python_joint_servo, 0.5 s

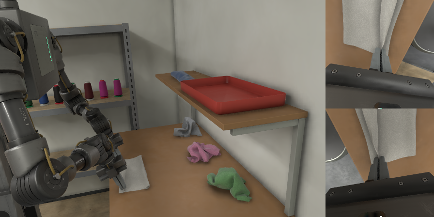R joints 12 25 -64 106 -20 -80 -3, 347 -121 21, 34 -1 -94, 94 -1 34, 2. L joints 10 24 -63 105 -11 -80 -14, 349 111 21, 33 0 -94, -94 1 -33, 2. Torso joints 944. Base. Camera 358 -959 592, 20 93 -30, 97 -23 -7
right.servo_j([0.205, 0.445, -1.116, 1.852, -0.341, -1.389, -0.060])
right.gripper.move(0.002)
left.servo_j([0.179, 0.417, -1.106, 1.841, -0.200, -1.393, -0.239])
left.gripper.move(0.002)
torso.move(0.944)
base.move(0.000, 0.000, 0.000)

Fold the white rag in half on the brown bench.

right.servo_j([-0.051, 0.164, -0.510, 1.806, -0.664, -1.525, -0.360])
right.gripper.move(0.033)
left.servo_j([-0.051, 0.163, -0.558, 1.800, -0.484, -1.514, -0.529])
left.gripper.move(0.033)
